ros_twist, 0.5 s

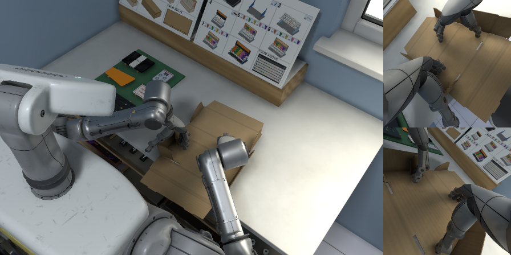R 577 -46 791, -1 6 -100, 88 47 2, 104, tips 8 -19 128, 25 123 129, 7 123 129, -11 124 125. L 494 114 831, -44 12 -89, -82 36 45, 104, tips 7 21 127, 25 -123 128, 6 -124 129, -11 -126 124. Base. Camera -95 -352 1854, 54 34 -77, 55 -84 1

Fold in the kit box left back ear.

right_twist: {linear: {x: 0.000, y: 0.000, z: 0.000}, angular: {x: 0.00, y: 0.00, z: 0.00}}
right_gripper: {position: 0.104}
right_thumb: {thumb_x: 0.000, thumb_y: 0.000, thumb_z: 0.000}
right_index: {index_x: 0.000, index_y: 0.000, index_z: 0.000}
right_middle: {middle_x: 0.000, middle_y: 0.000, middle_z: 0.000}
right_ring: {ring_x: 0.000, ring_y: 0.000, ring_z: 0.000}
left_twist: {linear: {x: -0.019, y: 0.020, z: -0.001}, angular: {x: 0.04, y: -0.03, z: 0.00}}
left_gripper: {position: 0.104}
left_thumb: {thumb_x: 0.000, thumb_y: 0.000, thumb_z: 0.000}
left_index: {index_x: 0.000, index_y: 0.000, index_z: 0.000}
left_middle: {middle_x: 0.000, middle_y: 0.000, middle_z: 0.000}
left_ring: {ring_x: 0.000, ring_y: 0.003, ring_z: 0.001}
cmd_vel: {linear: {x: 0.000, y: 0.000}, angular: {z: 0.000}}
